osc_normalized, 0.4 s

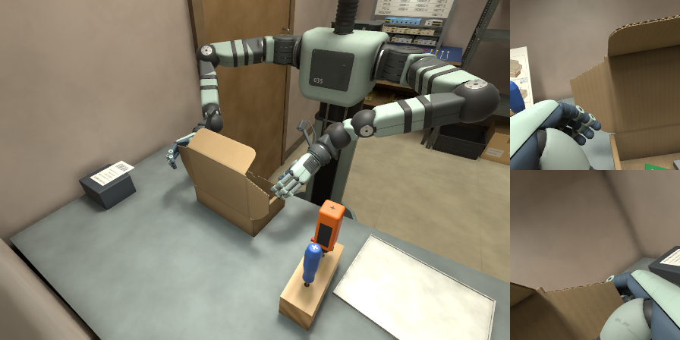R 642 -221 968, 70 70 -18, 71 -71 1, 54, tips 12 6 104, 18 72 105, 3 72 105, -10 73 102. L 566 48 943, 27 -62 -74, -96 -24 -15, 54, tips 13 -6 104, 18 -72 106, 3 -72 105, -10 -73 102. Base. Camera 1032 289 1391, -66 -45 -61, -55 83 -2

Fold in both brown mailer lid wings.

[-0.045, -0.032, 0.007, 0.000, 0.000, 0.000, -0.33, 0.000, 0.000, 0.000, 0.000, 0.000, 0.000, 0.000, 0.000, 0.000, 0.000, 0.000, 0.000, 0.099, 0.155, 0.096, -0.521, -0.139, 0.390, -0.33, 0.000, 0.000, 0.000, 0.000, 0.000, 0.000, 0.000, 0.000, 0.000, 0.000, 0.000, 0.000, 0.000, 0.000, 0.000]
